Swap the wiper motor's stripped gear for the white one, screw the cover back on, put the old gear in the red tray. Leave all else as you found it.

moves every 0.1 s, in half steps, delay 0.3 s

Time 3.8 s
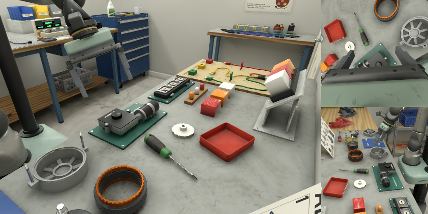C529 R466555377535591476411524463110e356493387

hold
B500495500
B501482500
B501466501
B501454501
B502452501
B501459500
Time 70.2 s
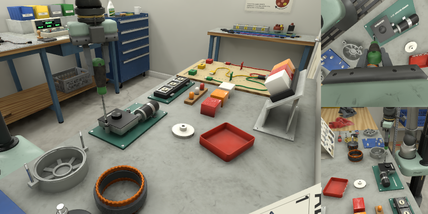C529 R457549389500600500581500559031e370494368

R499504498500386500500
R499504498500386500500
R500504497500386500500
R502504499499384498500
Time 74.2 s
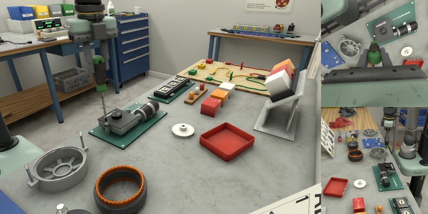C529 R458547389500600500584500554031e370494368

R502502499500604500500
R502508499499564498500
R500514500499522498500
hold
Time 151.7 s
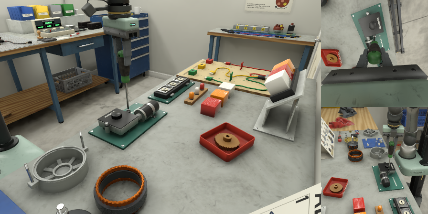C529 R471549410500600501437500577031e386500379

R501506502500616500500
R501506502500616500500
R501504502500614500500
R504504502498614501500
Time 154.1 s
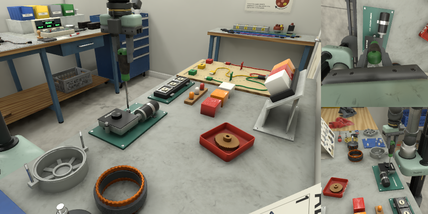C529 R471547411500600500597500474031e385501385

R499500498500388500500
R499498498500388500500
R499498498500388500500
R500500500500388500500
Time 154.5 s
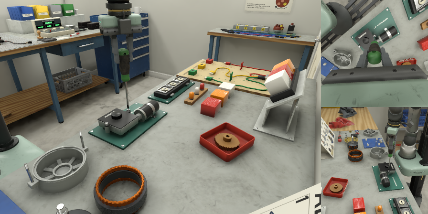C529 R471547411500600500583500556031e385500383

R500500500500388500500
R500500497500388500500
R500500497500390500500
R502500499500388500500
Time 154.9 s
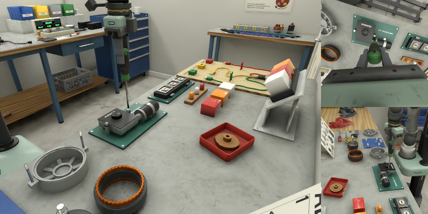C529 R471547410500600500512500599031e386500381

R502500499500388500500e502500499
R502500499500388500500
R500500500499388498500
R502500499499388498500
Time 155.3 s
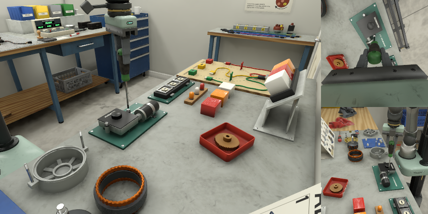C529 R471547410500600500433500574031e387500378

R503498500500388500500
R503500500500388500500
R503504500500396500500
R500508500500436500500
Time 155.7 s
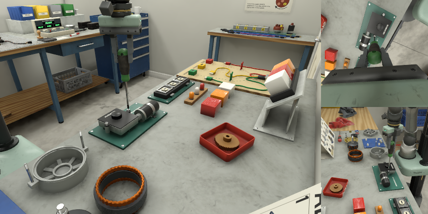C529 R471547410500600500400500498031e387500377

R500512500500486500500
R498508501500544500500
R500504500500590500500
R500504500500610500500
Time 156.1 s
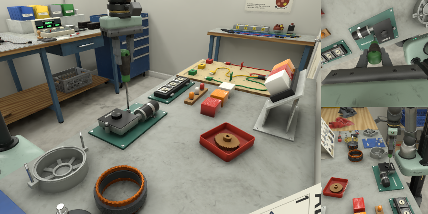C529 R472548410500600500425500434031e389500376

R497504500500612500500
R498506501500614500500
R498506501500614500500
R498504501500614500500e493500515
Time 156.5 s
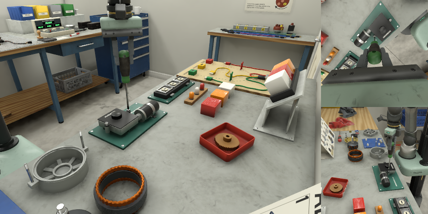C529 R471549410500600500402500482031e388500377

R500504500500614500500
R500504503500614500500
R501506502500614500500
R501506502500616500500
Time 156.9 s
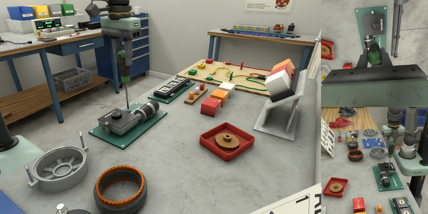C529 R471549410500600500422500562031e387500379

R501506502500614500500
R501506502500614500500
R502504503500614500500
R502504503498614501500
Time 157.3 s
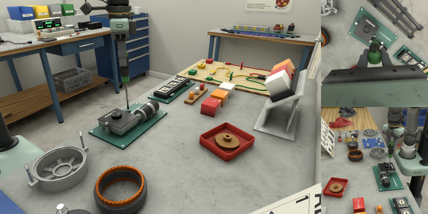C529 R471549410500600500496500600031e386500380

R501506502498614501500e495502518
R503506500499614498500
R503506500500614500500
R503506500500616500500
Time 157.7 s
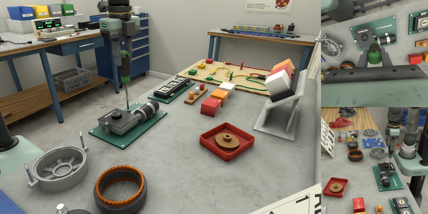C529 R471549411500600500573500569031e386500382

R502506499500616500500
R503506500498614501500
R503506500498606501500
R500504500498566501500
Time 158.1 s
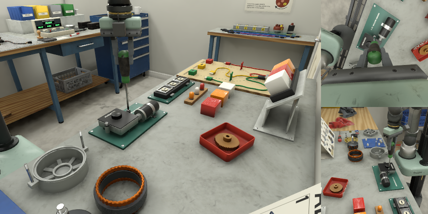C529 R471549411500600501599500490031e385501385

R500504500500524500500
hold
hold
R500496500
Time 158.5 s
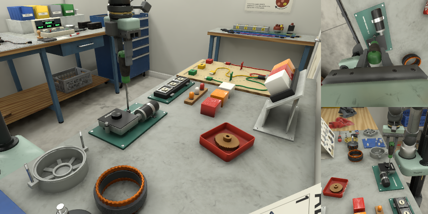C529 R472549411500600500569500428031e385501387

R500490500500494500500
R498490501500454500500
R498494501500410500500
R498498501500392500500
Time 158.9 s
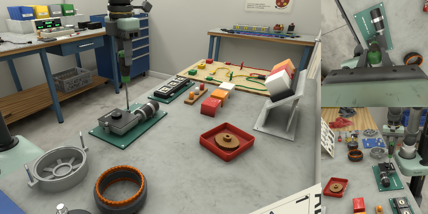C529 R472549411500600500568500427031e385501387

R497500500500388500500
R497500500500388500500e499498496
R499500498500388500500
R497500500500388500500
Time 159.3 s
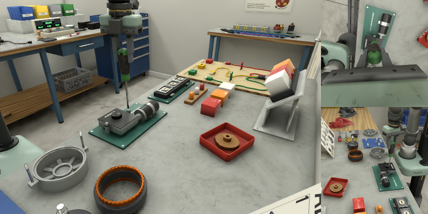C529 R471547411500600500599500485031e385501385

R499498498500388500500
R499498498500388500500
R499500498500388500500
R500500497500388500500
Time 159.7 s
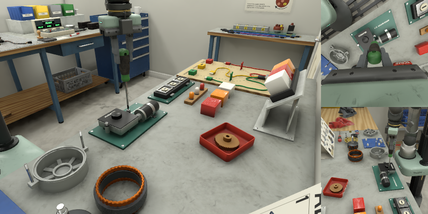C529 R471548411500600500576500565031e385500384

R500500497500388500500
R500500497500388500500
R500500497500388500500
R502500499500388500500
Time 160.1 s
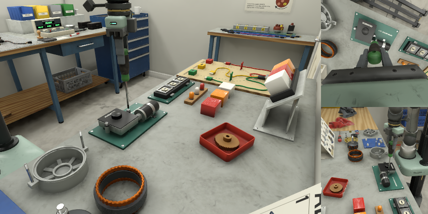C529 R471547410500600500501500600031e386500381

R502500499500388500500
R502500499500388500500
R503500500500390500500e502502499
R503500500500388500500
